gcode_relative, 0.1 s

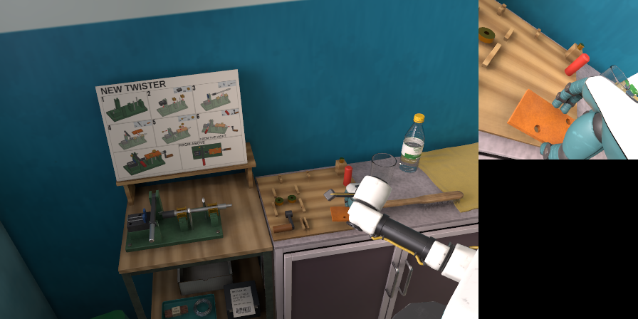R 426 -473 54, 6 -8 -99, 62 -78 10, 50, tips 15 13 124, 24 79 126, 6 79 125, -10 41 57, -22 41 51. Base. Camera 44 365 911, 57 -57 -59, -74 -67 -7

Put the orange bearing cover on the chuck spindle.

G91 G1 X19.8 Y6.4 Z12.6 A-0.1 B0.1 C-1.0 S35.4
